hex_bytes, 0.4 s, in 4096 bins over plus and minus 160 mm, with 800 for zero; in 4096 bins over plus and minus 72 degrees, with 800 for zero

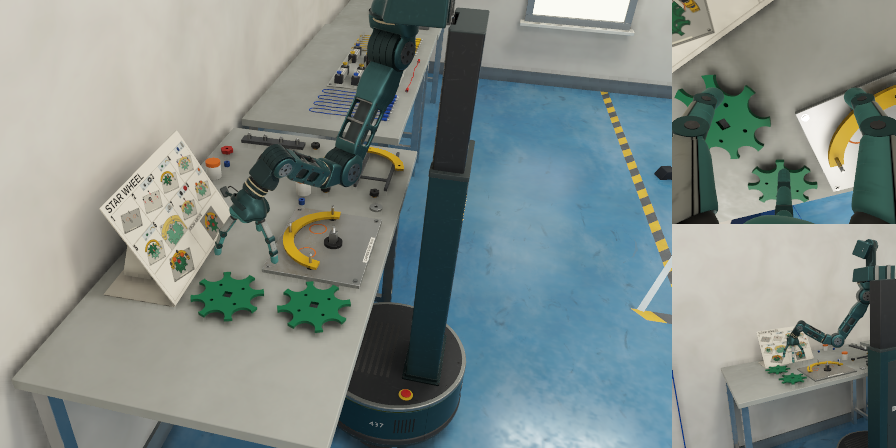R -197 960 1325, -3 100 -1, 94 3 35, 148, tips 0 -84 153, 72 42 152, -72 42 153. Base. Camera 1053, 1 56 83, 100 -2 0

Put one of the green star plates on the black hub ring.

4D653C7D77D57F571C000800800800800800800800800800801800801
